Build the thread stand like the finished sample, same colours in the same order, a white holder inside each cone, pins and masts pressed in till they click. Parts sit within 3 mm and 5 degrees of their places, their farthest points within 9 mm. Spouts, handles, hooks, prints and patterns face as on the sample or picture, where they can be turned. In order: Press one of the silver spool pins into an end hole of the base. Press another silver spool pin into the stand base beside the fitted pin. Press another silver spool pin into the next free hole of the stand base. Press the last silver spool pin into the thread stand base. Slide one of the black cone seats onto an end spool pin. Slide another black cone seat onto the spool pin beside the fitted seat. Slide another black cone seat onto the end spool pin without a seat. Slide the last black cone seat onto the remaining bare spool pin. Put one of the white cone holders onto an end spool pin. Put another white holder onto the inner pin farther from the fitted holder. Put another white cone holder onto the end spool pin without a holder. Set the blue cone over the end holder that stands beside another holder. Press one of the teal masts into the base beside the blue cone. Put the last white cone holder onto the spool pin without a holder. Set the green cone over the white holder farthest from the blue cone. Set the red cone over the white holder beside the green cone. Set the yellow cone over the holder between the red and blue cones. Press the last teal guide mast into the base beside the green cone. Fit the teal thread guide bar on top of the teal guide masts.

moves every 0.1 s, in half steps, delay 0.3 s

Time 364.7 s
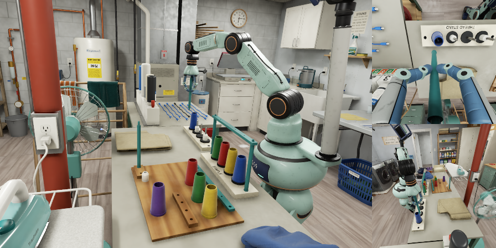C517 R514558641500600499475499403009t500488646i512507646m490506646e565487571

R503590510
R501578502
R500554500
R499528498
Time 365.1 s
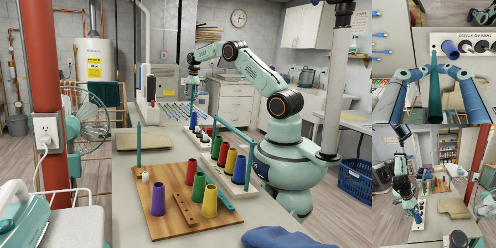C517 R517579649500600500476500403009t500488646i512507646m490506646e563495578

hold
R500498500
hold
hold
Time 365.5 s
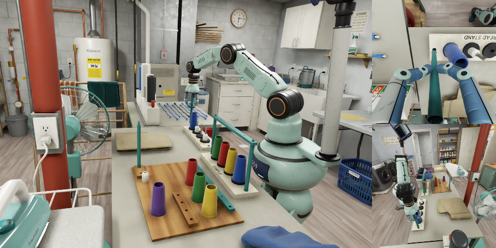C517 R517584649500600500476500403009t500488646i512507646m490506646e563497579

hold
R501508497
R501518497
R500518500
R500514500
R500512500
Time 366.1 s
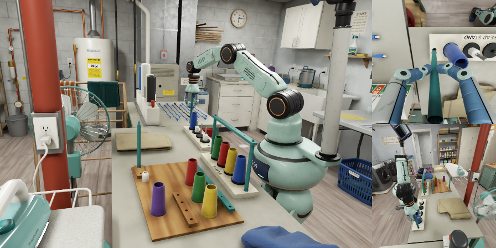C517 R517585649500600500476500403009t500488646i512507646m490506646e562497579

R500512500
R500508500
hold
hold
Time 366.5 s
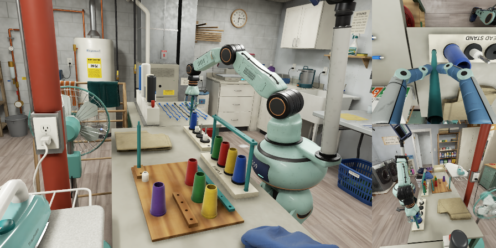C517 R517588649500600500476500403009t500488646i512507646m490506646e562498579

R498504501
R496510502
R498514501
R500514500
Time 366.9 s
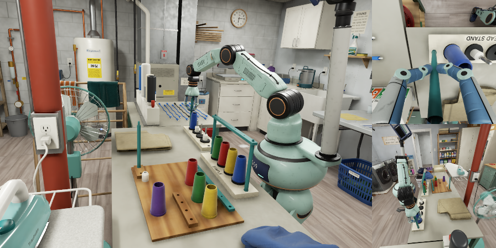C517 R517590649500600500476500403009t500488646i512507646m490506646e562499579

R500518500m519489488
R500522500
R500528500
R500532500
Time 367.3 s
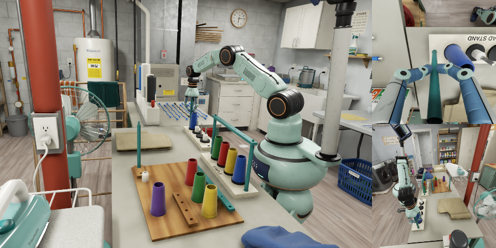C517 R516590649500600501476501403009t500488646i512507646m490507646e561499580

hold
hold
R500522500
R500514500
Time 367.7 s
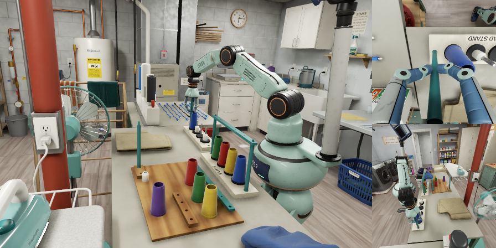C517 R517591649499600501476501403009t500489646i512507645m490507646e561499580

R500506500
R500498500t500511495i485492492m515491491
R500498500499504498500t500504498i495497497m505497497
R500498500500506500500t500499500i501500500m499500500
Rt500497500i502501500m498501500
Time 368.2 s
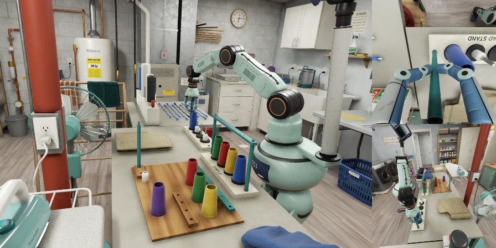C517 R517591649500600500476500403009t500488646i512507646m490507646e562499579

hold
Rt500499499
hold
R500496500t500497500i503502500m496502500
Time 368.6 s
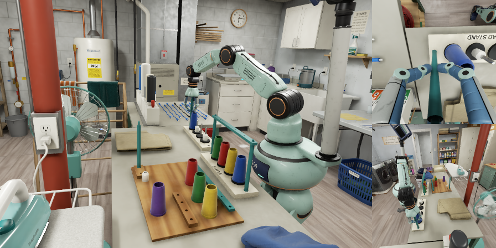C517 R517590649500600500473500404015t500485646i515508646m488508646e562499579

R500476500t500496501i504502500m495502500
R500448500t500496501i502502500
R502422499
R502404499t500498500
R499396498
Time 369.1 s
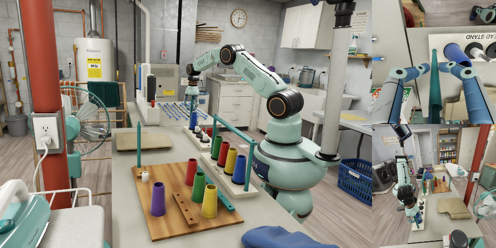C517 R517582649500600500473500404023t500481646i517510646m483510646e562497578

R501398493
R503414479i501500500
R504434458t500494500i506503500m494503500
R504456434499502498500t500493500i507503500m493504500
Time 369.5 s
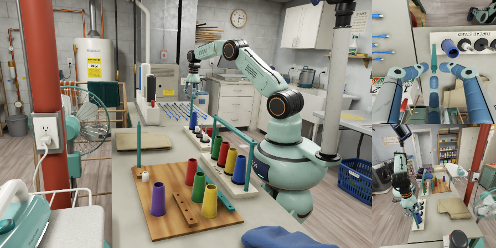C517 R517562648500600501473500404024t500480646i517510646m483510646e565491575

R505474413
R503496399498502501500
R502512393498504501500
R500522394
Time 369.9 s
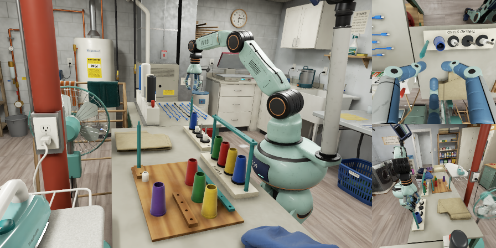C517 R518552634500600501472501404037t500473646i523513646m477513646e569479564

R498526394499502498500
R495528396
R493528397500502500500
R490528396498502501500
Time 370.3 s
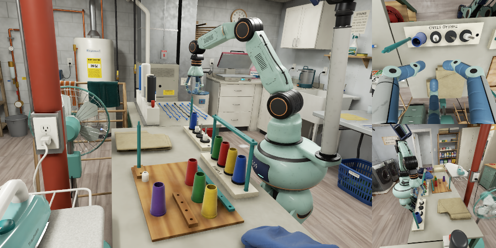C517 R518556611500600501470500405039t500473646i524513646m476514646e573468547

R488528395497502499500
R483530395
R482528398498502501500
R480528399498504501500
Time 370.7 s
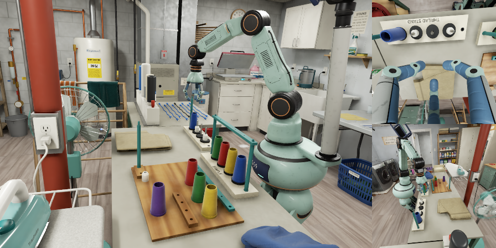C517 R516562587500600501469501405039t500473646i524513646m476514646e576463535

R478528398
R475528401500502500500
R472528400
R469528402498502501500
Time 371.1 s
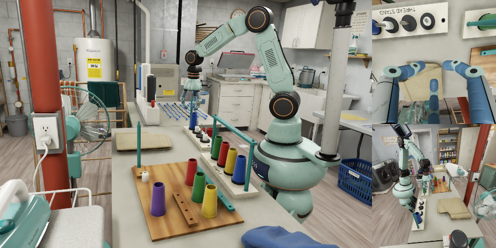C517 R511569562500600501466500406039t500473646i524513646m476514646e577461527

R467528403
R465528404498502501500
R460530402498504501500
R457528405
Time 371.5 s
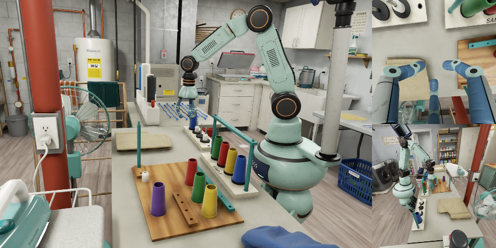C517 R504576539500600501465501406039t500473646i524513646m476514646e574462522

R454528404498502501500
R454530404
R451530406498502501500
R448530410
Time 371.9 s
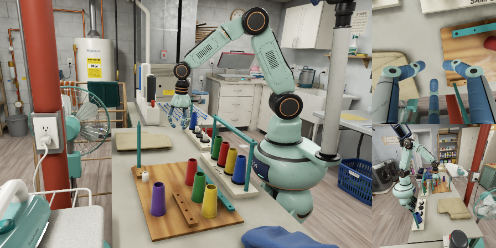C517 R495582518500600501463501407039t500473646i524513646m476514646e566466516

R448532410498502501500
R444534411500504500500
R444534416
R442538417498502501500
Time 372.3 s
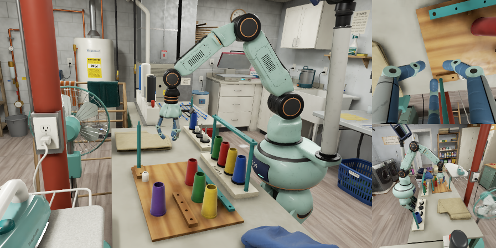C517 R486588499500600500462500408039t500473646i524513646m476514646e556474508

R443540418
R447542430499502503500
R455544442
R472544465
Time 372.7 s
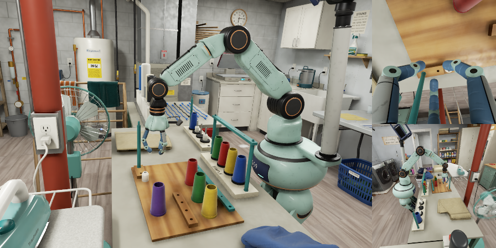C517 R472598479501600501460501408039t500473646i524513646m476514646e545487499

R486540485
R496522495
R500508500
hold
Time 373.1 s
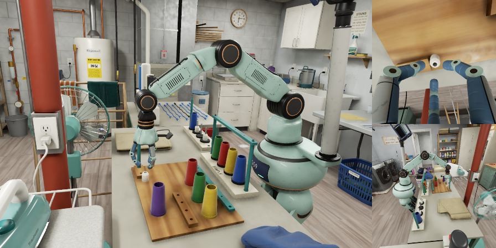C517 R467606472500600501459501409039t500473646i524513646m476514646e538498494

hold
hold
hold
R500518500
R500538500t500504500i496499500m504498500
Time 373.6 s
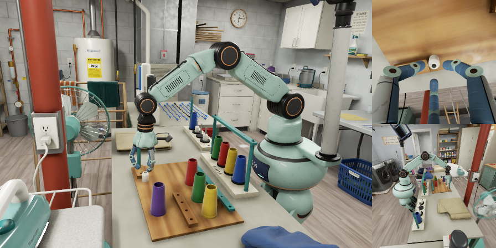C517 R467607472500600500459500409039t500473646i524513646m476514646e538499494

R500542500
R497534499t500504500i496498500m504498500
R500518500t500504500i497498500m504497500
R500506500t500504500i497498500m504497500
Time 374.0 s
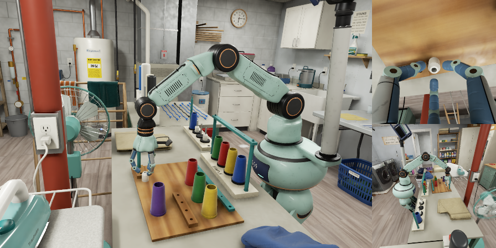C517 R467614472500600500459500409032t500476646i521513646m479512647e536502493

Rt500504500i497498500m504497500
R500500500t500504500i497498500m504498500
Rt500499500i499499500m501500500
Rt500503498i496497498m505497497
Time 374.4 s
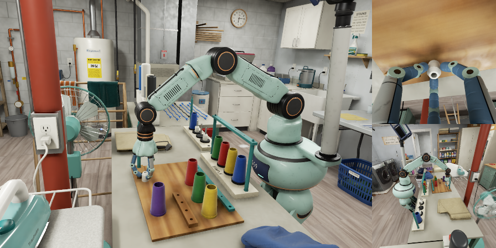C517 R467616472500600500459500409024t500481647i518511646m483510647e535503493

R500496500t500508496i490494495m510494494
R504478503t500511495i487493493m513492493
R508456507
R526442521
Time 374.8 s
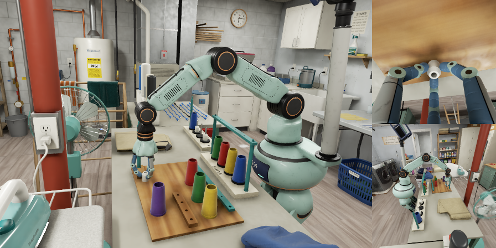C517 R467615472500600500459500409022t500481646i517510646m484509646e536503493

R543440539500498500500
R557446555
R567456566499498498500
R572462572501496497500
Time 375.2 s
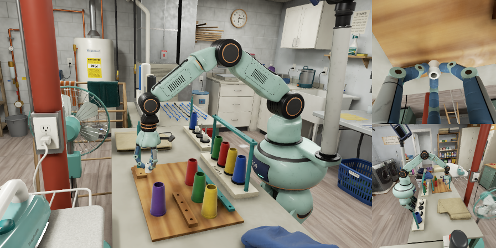C517 R473602478499600500460500408021t500482646i517509645m485509646e542492497

R571466575501496497500
R568472578499496498500
R566476582
R564478583502496499500
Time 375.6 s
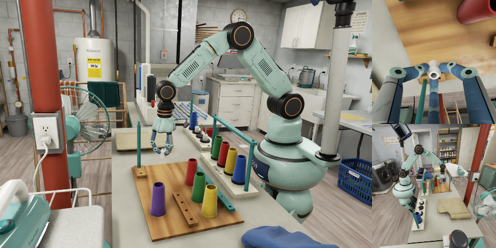C517 R489594494500600500463499407021t500482646i517509645m485509646e554477505

R562480583502496499500
R559482587502496499500
R556482589502496499500
R552484590501496497500
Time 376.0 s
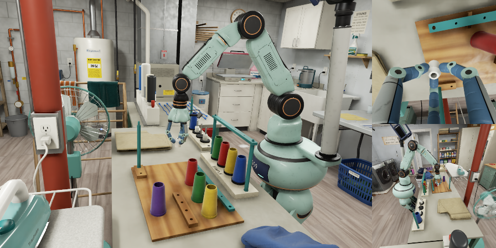C517 R503589513499600499465499406021t500482646i517509645m485509646e565467513

R549484594
R546484596502498499500
R543484595502496499500
R540484598502496499500
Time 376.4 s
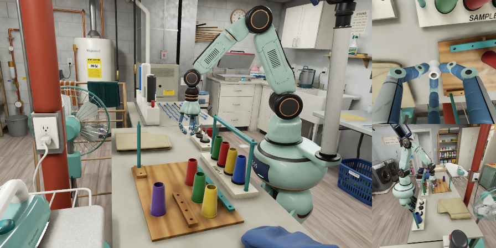C517 R513586531500600499467499405021t500482646i517509645m485509646e574462519

R536484598502496499500m511492494
R531486598501496497500
R529488602502496499500
R527492602502496499500
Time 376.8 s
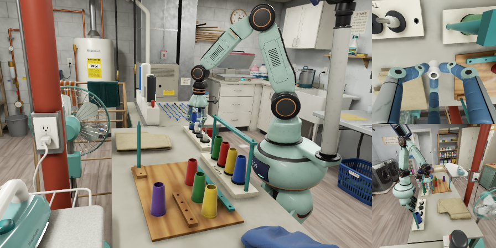C517 R521582552499600499470499405021t500482646i516509645m485509646e579460524

R523494604
R520498608502498499500
R517502605502496499500
R513512591502496499500
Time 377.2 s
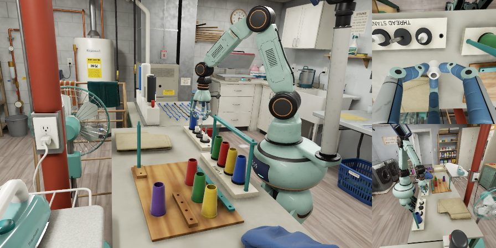C517 R528580575500600499473499404021t500482646i516510645m484508646e578461532

R508522574
R505532548502498499500
R502536523
R501522506
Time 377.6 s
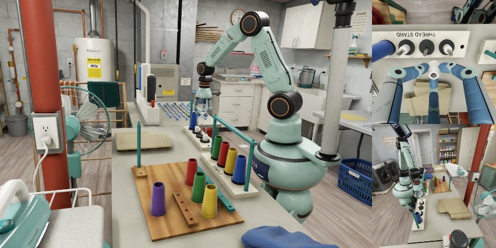C517 R531584597500600499475500403021t500482646i516510645m484508646e575466543

R500506500
hold
Ri489492495
R498502501
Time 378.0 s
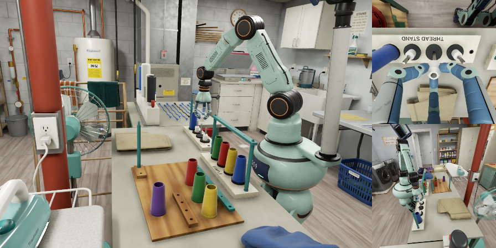C517 R531588599500600500476500403021t500482646i516510645m484508646e572468547

R497508499
R497514499
R498516501
R500514500
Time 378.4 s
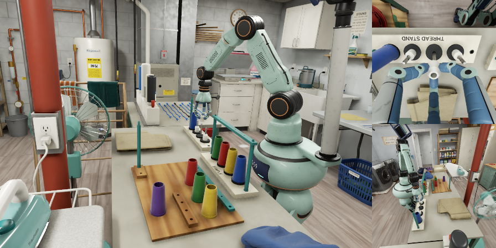C517 R531588598500600500476500403021t500481646i517509646m484508646e572468547

R500512500
R500512500
hold
hold
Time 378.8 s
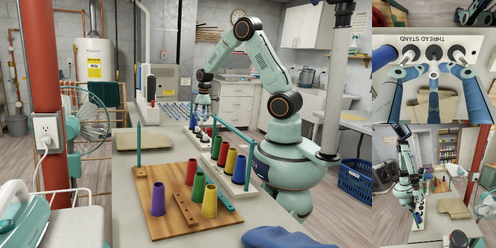C517 R530592599500600500476500403021t500481646i517509646m484508646e570469548

hold
R500524500
R500548500
R500560500i489493494m510492495
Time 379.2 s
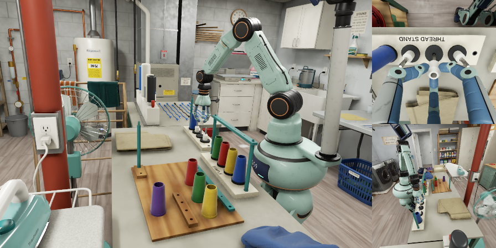C517 R530593599500600500476500403021t500481646i517509646m485508646e570470549

R500562500
R500550500
R500534500t500508497i491494496m508494496
R500518500501504502500t500503499i497498499m503498499
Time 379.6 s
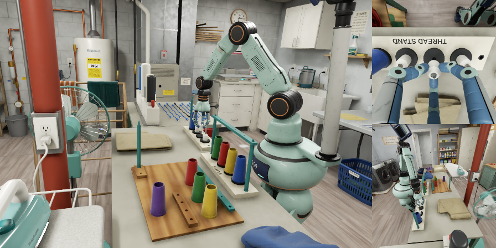C517 R531606598501600500476500403021t500481646i516509646m484508646e565475554

R500506500501506502500t500499500i501500500m499501500
Rt500498500i502501500m498501500
hold
hold
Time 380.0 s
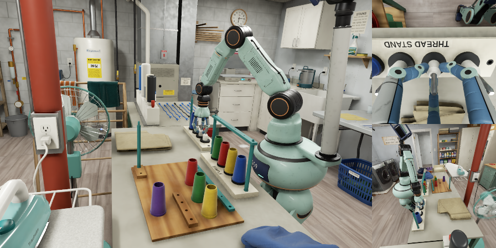C517 R531610598500600500473500404023t500480646i517510646m483509646e563478555

hold
R500476500t500496500i503502500m496502500
R500448500i504502500m496503500
R497426493t500496500m496503500
R491414482t500494500i505503500m495504500
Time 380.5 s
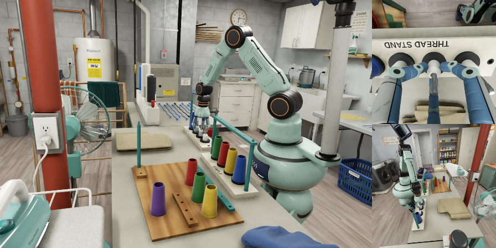C517 R530608599500600500473500404027t500478646i519511646m481510646e564477555

R483420464t500490500i509505500m491506500
R473436444
R466452425
R462466412
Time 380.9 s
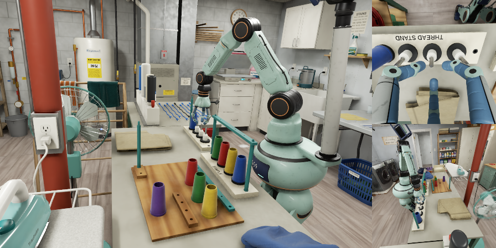C517 R529590594499600501473501404043t500470646i525514646m475515646e571468545

R463480405
R463490400
R466498401
R470500399497498499500
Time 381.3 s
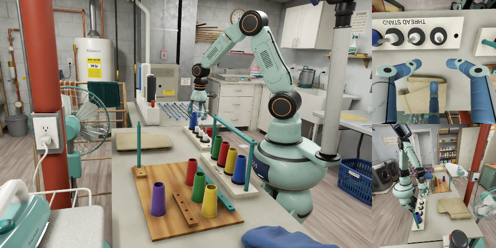C517 R520582572500600501473501404054t500465646i530517646m470518646e574463534

R473498398
R476500398
R478500398
R480500397
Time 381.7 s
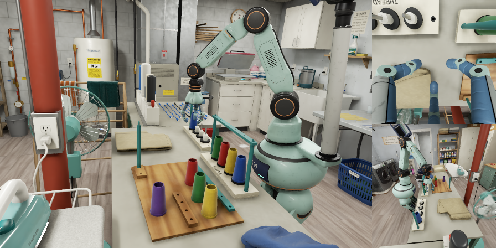C517 R513581550500600501474501403054t500465646i531517646m470518646e575462525

R483498395
R488498395
R491500393
R494500394
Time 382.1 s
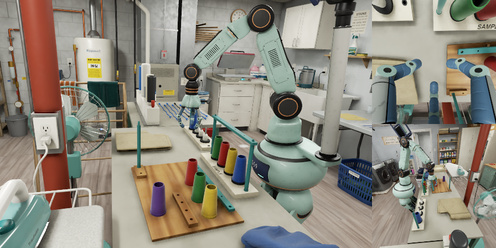C517 R510581529500600501474501403054t500465646i531517646m470518646e575462518

R496500393498498501500
R498500394
R503500394
R507500395
